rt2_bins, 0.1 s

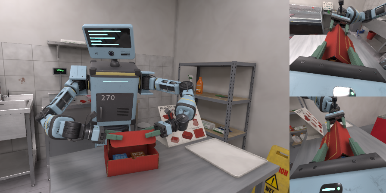R 539 -29 170, 1 98 -20, 99 1 14, 69. L 536 103 170, 4 -98 -20, -99 -2 -13, 69. Base. Camera 1286 -121 480, -95 27 -16, 27 96 3

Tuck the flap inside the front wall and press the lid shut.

0 128 128 125 128 144 129 115 128 128 125 128 143 127 116 128 128 128
